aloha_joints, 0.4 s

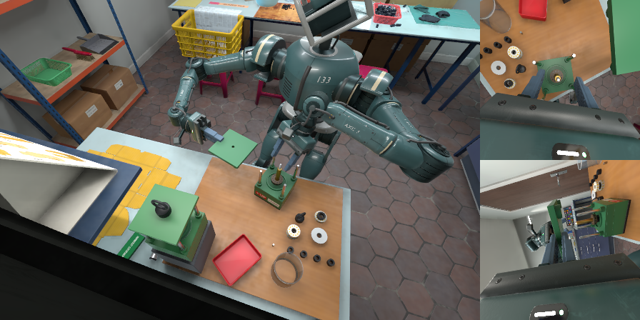R joints 70 57 -75 92 -10 58 -2, 478 -121 248, -4 100 -1, 0 -1 -100, 9. L joints 101 39 -79 123 85 -90 -115, 414 90 239, 38 -13 -92, -33 -94 -1, 58. Torso joints 346. Base. Camera 823 243 816, -46 -37 -81, -61 79 -1
[1.764, 0.684, -1.384, 2.151, 1.489, -1.577, -2.012, 0.53, 1.215, 0.996, -1.302, 1.608, -0.183, 1.020, -0.029, 0.08, 0.346, 0.000, 0.000, 0.000]

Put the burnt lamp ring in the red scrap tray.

[1.697, 0.698, -1.429, 2.192, 1.398, -1.534, -1.987, 0.53, 1.213, 0.996, -1.301, 1.608, -0.180, 1.020, -0.031, 0.00, 0.346, 0.000, 0.000, 0.000]
